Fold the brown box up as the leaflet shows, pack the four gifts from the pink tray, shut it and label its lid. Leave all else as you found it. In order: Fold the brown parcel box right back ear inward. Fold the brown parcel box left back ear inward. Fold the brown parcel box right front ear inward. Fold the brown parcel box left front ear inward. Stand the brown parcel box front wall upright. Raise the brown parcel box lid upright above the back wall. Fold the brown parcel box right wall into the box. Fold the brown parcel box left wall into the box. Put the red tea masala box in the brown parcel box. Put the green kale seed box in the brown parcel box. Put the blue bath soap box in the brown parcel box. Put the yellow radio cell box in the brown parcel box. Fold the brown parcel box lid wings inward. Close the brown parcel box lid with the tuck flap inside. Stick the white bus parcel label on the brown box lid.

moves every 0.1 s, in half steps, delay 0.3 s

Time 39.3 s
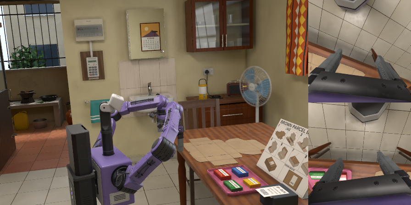C511 R523650666500600500458500591094e505623589 L508655762500600500458500591094e426617770

hold
R500498500 L500498500
R500494500e500494500 L500492500e500494500
R500486500e500486500 L500486500e500486500
R500476500e500476500 L500476500e500476500
R500468500e500468500 L500470500e500468500
R500460500e500460500 L500460500e500460500
R500454500e500454500 L500454500e500454500
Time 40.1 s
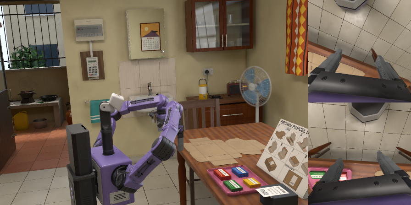C511 R523648666500600500458500591094e505622589 L508654762500600500458500591094e426616770

R498446500e498448500 L498446500e500448498
R498440500e496444502 L498440500e500446496
R500438500e496444502 L500438500e500446496
R500444500e498446502 L500442500e502448498
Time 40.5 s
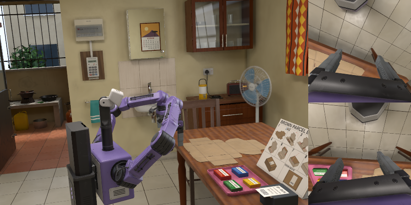C511 R523641666500600500458500591094e505616589 L508647763500600500458500591094e426610770

R500450500e500450500 L500448498e500450500
R500452500e500450500 L500452500e500450500
R500450500e500450500 L500450500e500450500
R500448500e500448500 L500448500e500448500
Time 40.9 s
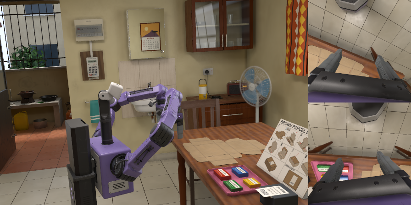C511 R523631666500600500458500591094e504606590 L508636763500600500458500591094e426601770

R500446500e500448500 L500448500e500448500
R500448500e500450500 L500450500e500448500
R500452500e502452500 L500452500e500450500
R500450500e500450500 L500450500e500450500
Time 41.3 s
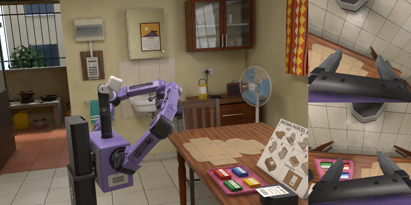C511 R523622666500600500458500591094e504597590 L508627763500600500458500591094e426592770

R500450500e500450500 L500450500e500450500
R500448500e500448500 L500450500e500450500
R498452500e500450498 L500450500e500450502
R498448500e500448500 L500446500e500448500
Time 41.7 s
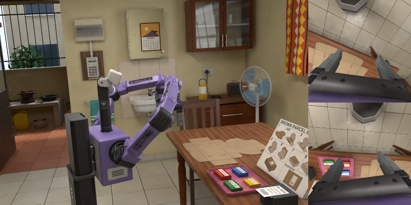C511 R523613666500600500458500591094e504588590 L508619763500600500458500591094e426583770

R500448500e500448500 L500448500e500448500
R500448500e500448500 L500448500e500448500
R500446500e500448500 L500448500e500448500
R500448500e500448500 L500448500e500448500
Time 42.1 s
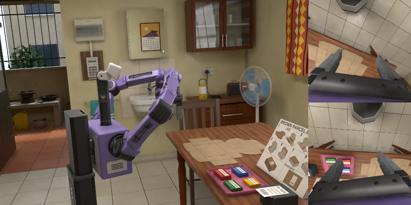C511 R523604666500600500458500591094e504579590 L508609763500600500458500591094e426574770

R500448500e500448500 L500448500e500448500
R500448500e500448500 L500446500e500448500
R500448500e500448498 L500448500e500448500
R500446500e500448500 L500446500e500448500
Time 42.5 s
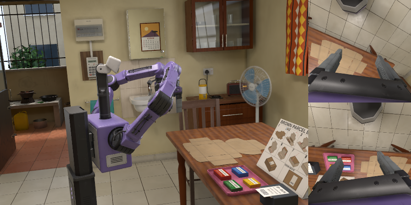C511 R523595666500600500458500591094e504570590 L508600763500600500458500591094e426565770

R500450500e500450498 L498450500e500448500
R500448500e500450500 L500448500e500448500
R500452500e500450498 L500452500e498450502
R500450500e500450498 L500450500e500450502
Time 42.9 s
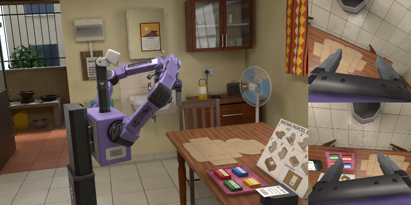C511 R523586666500600500458500591094e504561590 L508591763500600500458500591094e426556770

R500452500e500450498 L500450498e500450502
R500448500e500448500 L500448498e500448500
R498446500e500448500 L500446500e500446498
R498446498e500448500 L500446500e500446498
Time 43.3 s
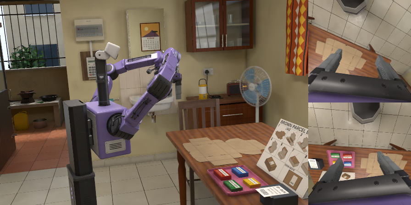C511 R523577666500600500458500591094e504552590 L508583763500600500458500591094e426547770

R498448500e500448500 L498448500e498448500
R500450500e500450500 L498450500e500450502
R500450500e500450500 L500450500e500450500
R500448500e500450500 L500450500e500450500
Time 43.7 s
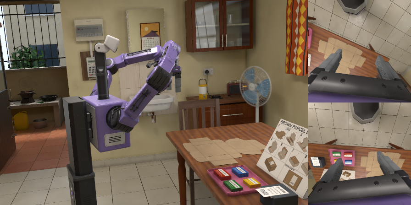C511 R523568666500600500458500591094e504543590 L508573763500600500458500591094e426538770

R500450500e500450500 L500452500e500450500
R500456500e502454498 L500456500e498452504
R500466500e506458496 L500464500e498456506
R500474500e504468496 L500474500e500466504
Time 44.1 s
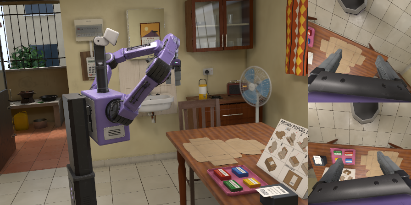C511 R523559666500600500458500591094e504534590 L508565763500600500458500591094e426529770

R500482500e502480498 L500482500e500478502
hold
hold
hold
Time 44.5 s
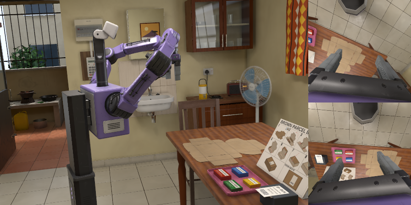C511 R523553666500600500458500591094e505527589 L508559762500600500458500591094e426521770

hold
R502502500
R506514502498500500500
R512532504496500502500e518514504
R520552506494498502500e530526507
R524570508492498502500e542538509
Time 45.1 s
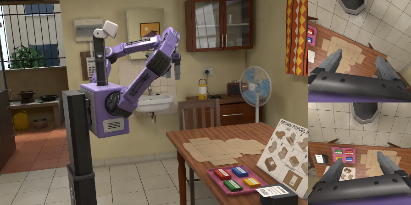C511 R523553666500600500458500591094e505526589 L508558763500600500458500591094e426520770

R528590508492498502500e548550509
R528608510490498502500e554562509
R526622508492496502500e556574509
R522632508492494502500e554584507
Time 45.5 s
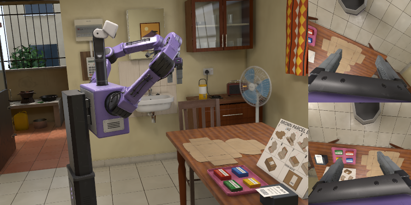C511 R526560667499600497457502590094e509529590 L508558763500600500458500591094e426520770

R516638504494494502500e550592503
R508642502496496502500e544598501
R500642500498496500500e536600495
R492640498500496500500e528604492
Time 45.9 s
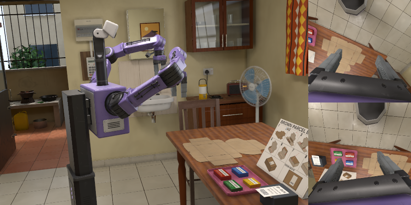C511 R531581669498600491455507589094e519541592 L508558763500600500458500591094e426520770

R484632494e520606490
R480622492502498500500e510598484
R476610492504498500500e504592484
R476596492e496580482 Le500500500
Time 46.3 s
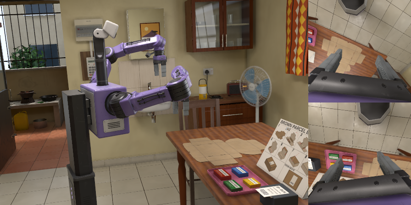C511 R531606669497599489453508588094e526559592 L508558763500600500458500591094e426520770

R474580492504500500500e494568484
R476566490504500498500e490558482
R480550492e490546482
R486534494504500498500
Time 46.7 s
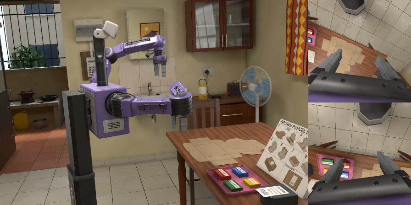C511 R528626668497599490451507587094e527575589 L508558763500600500458500591094e426520770

R490522496502500500500
hold
hold
hold
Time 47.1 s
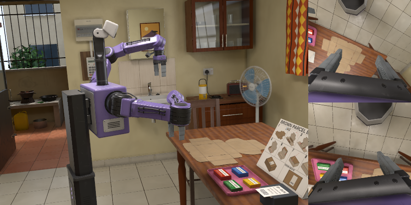C511 R524636666498600492452506587094e525584586 L508558762500600500458500591094e426520771

hold
L500508498500500502500
L500524496500502504500e508512508
L502548494500504508500e516524518
L502574492500504512500e524536528
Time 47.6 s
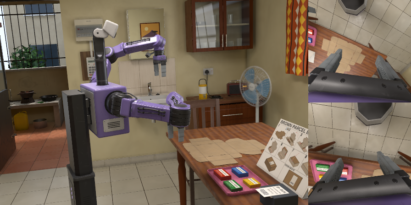C511 R523637666498600493452505587094e525585586 L508558763500600500458500591094e426520771

L502598490502506516500e533546535
L496618484502508520500e537560543
L490632478502510520500e539574549
L484640472502512518500e537586551
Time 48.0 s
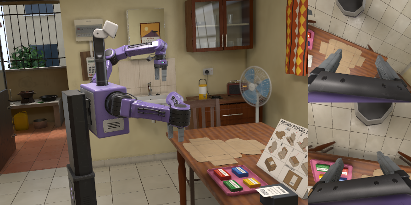C511 R523637666498600493452505587094e525585586 L508567761495600500460498591094e428523773

L477644470502512514500e531596553
L469644467500510510500e523606552
L463638465500508506500e515614550
L459630463500506502500e505614544
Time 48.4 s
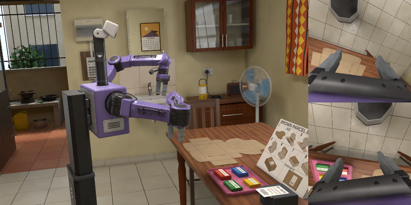C511 R524637666498600493452505587094e525585586 L506590758483599503466491594094e435535781

L457616465500504496500e493614540
R500500500 L457604467498502492500e483612534
L457588471498498490500e474606528
L460576475498496488500e468592523
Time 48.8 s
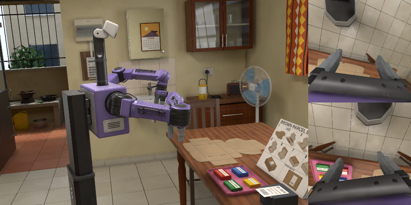C511 R524637666498600493452505587094e525585586 L500614751480598505471490595094e438554789

Re500502500 L464564479500494488500e466580517
L468552483500494488500e468566511
L474538486500494490500e472556506
L478528490500494492500e472542506
